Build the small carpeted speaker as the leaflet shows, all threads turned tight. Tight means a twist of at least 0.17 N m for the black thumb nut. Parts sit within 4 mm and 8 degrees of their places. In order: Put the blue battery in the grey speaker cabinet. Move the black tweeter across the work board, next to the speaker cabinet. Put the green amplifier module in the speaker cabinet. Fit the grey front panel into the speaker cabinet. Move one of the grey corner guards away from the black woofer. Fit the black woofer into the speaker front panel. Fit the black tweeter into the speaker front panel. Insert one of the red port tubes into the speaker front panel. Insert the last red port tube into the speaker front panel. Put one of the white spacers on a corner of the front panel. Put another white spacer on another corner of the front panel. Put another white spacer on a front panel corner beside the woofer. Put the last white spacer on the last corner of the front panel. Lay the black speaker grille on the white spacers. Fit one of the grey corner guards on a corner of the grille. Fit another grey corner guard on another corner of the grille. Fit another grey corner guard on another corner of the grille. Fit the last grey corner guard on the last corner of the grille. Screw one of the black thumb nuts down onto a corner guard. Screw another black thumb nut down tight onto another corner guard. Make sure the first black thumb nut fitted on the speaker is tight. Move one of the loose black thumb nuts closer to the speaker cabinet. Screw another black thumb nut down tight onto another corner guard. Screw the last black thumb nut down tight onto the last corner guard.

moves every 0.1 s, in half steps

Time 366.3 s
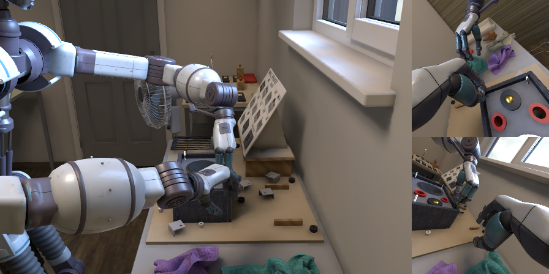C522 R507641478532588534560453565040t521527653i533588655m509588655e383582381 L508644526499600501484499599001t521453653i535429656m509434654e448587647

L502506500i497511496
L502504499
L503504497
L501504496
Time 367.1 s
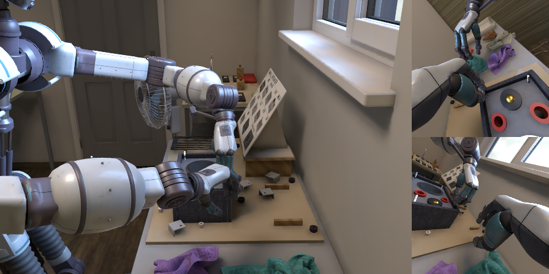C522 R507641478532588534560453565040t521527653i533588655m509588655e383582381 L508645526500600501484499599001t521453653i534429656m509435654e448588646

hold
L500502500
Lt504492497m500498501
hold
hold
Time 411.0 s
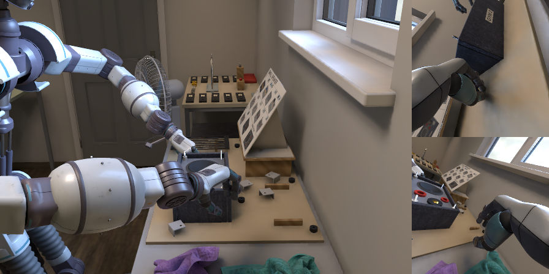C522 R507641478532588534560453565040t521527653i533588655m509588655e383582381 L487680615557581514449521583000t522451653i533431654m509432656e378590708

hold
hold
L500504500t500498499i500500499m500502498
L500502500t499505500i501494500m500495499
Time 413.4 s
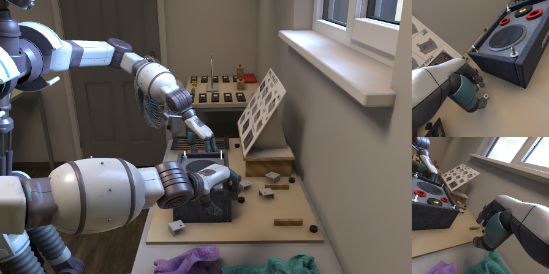C522 R507641478532588534560453565040t521527653i533588655m509588655e383582381 L489671615500600500414500551030t521467653i534417654m509417654e392577705

L498548500
L498544500
L500538500
L500522500
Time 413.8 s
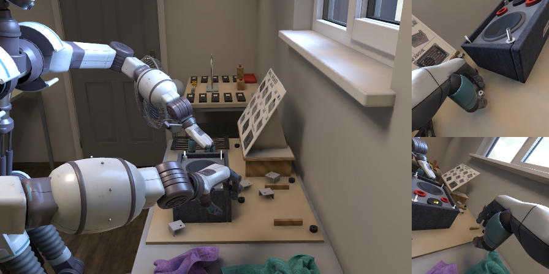C522 R507641478532588534560453565040t521527653i533588655m509588655e383582381 L489680615500600500414500551030t521467653i534417654m509417654e393581704

hold
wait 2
Lt500497500i500502500m500502500
L500502500t500495500i500505500m500505500e504494499
hold
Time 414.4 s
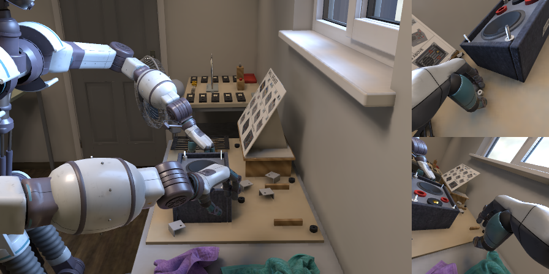C522 R507641478532588534560453565040t521527653i533588655m509588655e383582381 L489680615500600500414500551026t521466653i534419655m509419654e394581704

Lt500495500i500505500m500505500
Lt500495500i500505500m500505500
Lt500494500i500505500m500505500
Lt500493499i500505500m500505500
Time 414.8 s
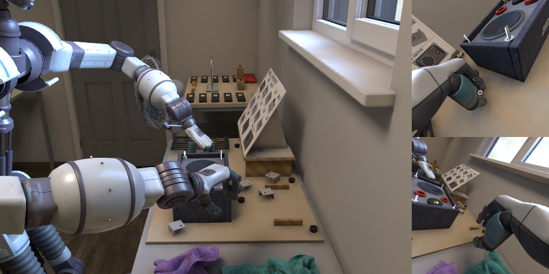C522 R507641478532588534560453565040t521527653i533588655m509588655e383582381 L489680615500600500414499551018t521464654i534425655m509426654e394581704

Lt500492499i500505500m500505500
Lt500492499i500505500m500505500
Li500505500m500505500
Li500505500m500505500
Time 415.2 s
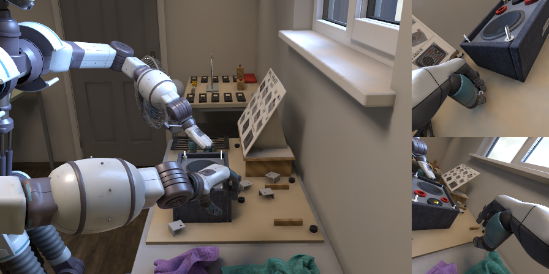C522 R507641478532588534560453565040t521527653i533588655m509588655e383582381 L489680615500600500414499551007t521459654i534431655m509431655e394581704

Li499501499m500501499
L502498500t501491497i499502498m499502498
L502474500t502487496i499503498m499503497
L502442499
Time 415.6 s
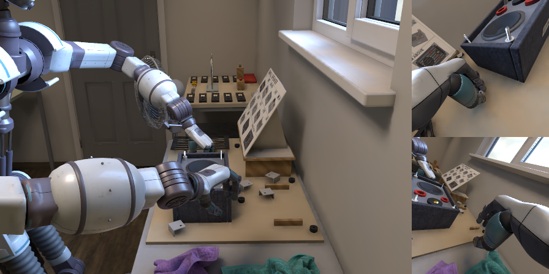C522 R507641478532588534560453565040t521527653i533588655m509588655e383582381 L489679615500600500414499551005t521457653i534431654m509432654e393580704

L509410490t501490497i499506498m500504498
L514396479
L524392461i498507498e525468492
L534400447m500503499e546470481
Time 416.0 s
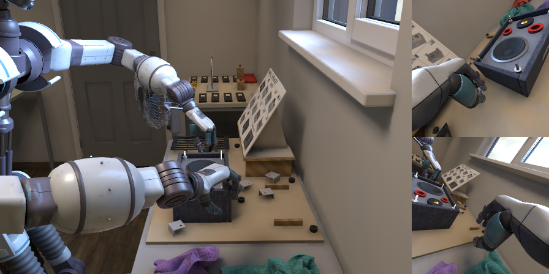C522 R507641478532588534560453565040t521527653i533588655m509588655e383582381 L492657611500600500414500551002t521455653i535431655m509433653e394574704

L546410433
L550424424
L553440420502500500500
L549464426
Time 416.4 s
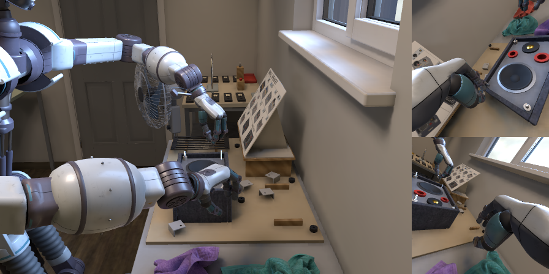C522 R507641478532588534560453565040t521527653i533588655m509588655e383582381 L502641595500600500414499551002t521455652i534430655m509434653e409570697

L534498447
L519522472e528506478
L506524491m500501500
L502510499
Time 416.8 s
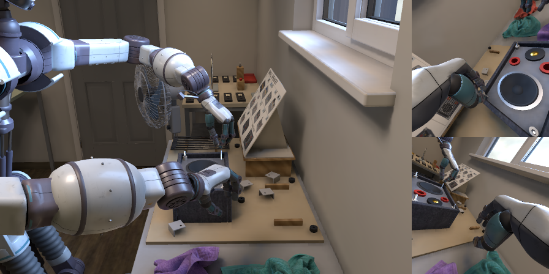C522 R507641478532588534560453565040t521527653i533588655m509588655e383582381 L507643588499600501414499551002t521454652i534430655m509434653e417571691

hold
hold
hold
hold
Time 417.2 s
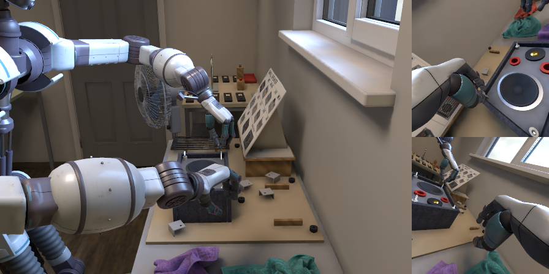C522 R507641478532588534560453565040t521527653i533588655m509588655e383582381 L507643588500600501414499551002t521454652i534430655m509434653e417572691

hold
L500506502
L500512502498500500500
L500512502
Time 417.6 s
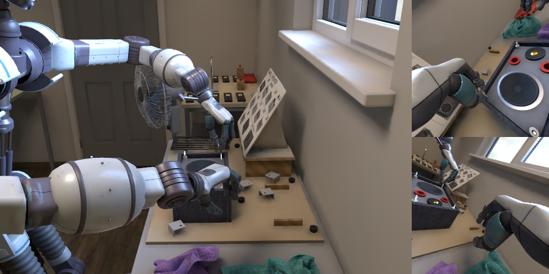C522 R507641478532588534560453565040t521527653i533588655m509588655e383582381 L507644588500600500414499551002t521454652i534430655m509434653e416572691

L502506500
L502504499
L502504499t502493498i498508497m501500500
L502504500
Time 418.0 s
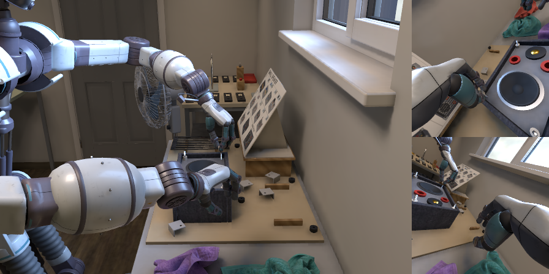C522 R507641478532588534560453565040t521527653i533588655m509588655e383582381 L508645588500600500414500551001t521454652i534430655m509434653e416573691

L502504500
L502506500
hold
hold
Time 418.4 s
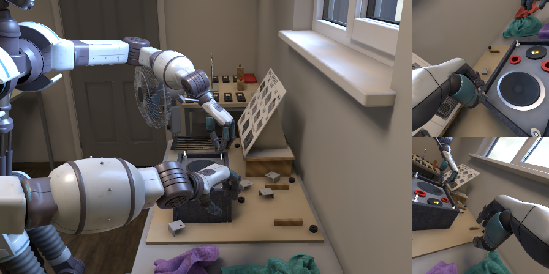C522 R507641478532588534560453565040t521527653i533588655m509588655e383582381 L508645588500600500414500551002t521455653i535431655m509434653e416573691

L502506500
hold
hold
L500502500
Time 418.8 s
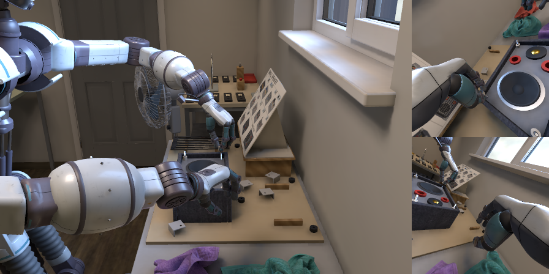C522 R507641478532588534560453565040t521527653i533588655m509588655e383582381 L508646588500600500414500551002t521455653i535431655m509435653e416573691

L500498500
L500498502
L498498501
L498500501498500500500
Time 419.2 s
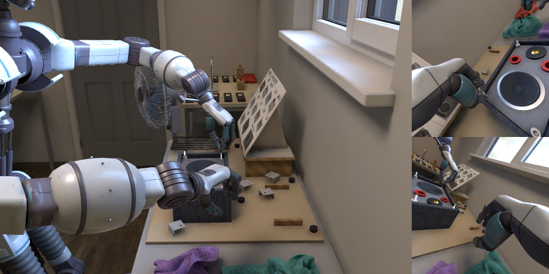C522 R507641478532588534560453565040t521527653i533588655m509588655e383582381 L508645588500600500414500551002t521455653i535431655m509434653e416573691

L500502500
L502504500
L502506500
L502506500t503492498i497508497m500499501
